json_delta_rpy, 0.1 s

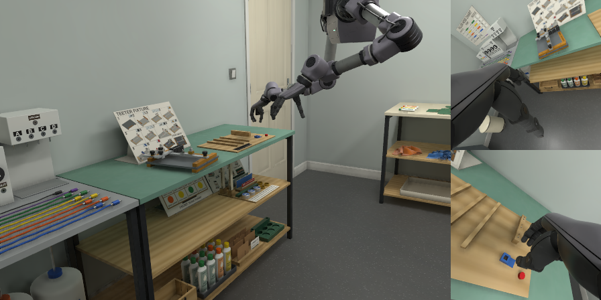R 452 -382 120, 0 0 -100, 78 -62 0, 32, tips 15 23 125, 23 70 125, 5 71 125, -11 40 66, -27 37 60. L 320 390 278, 0 0 -100, -100 0 0, 96, tips 15 12 123, 26 -105 124, 5 -106 125, -16 -106 122, -40 -102 103. Base. Camera 434 1889 541, 10 -96 -26, -100 -9 -4

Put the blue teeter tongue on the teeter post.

{"right": {"position": {"x": 0.4, "y": 0.2, "z": -8.0}}}
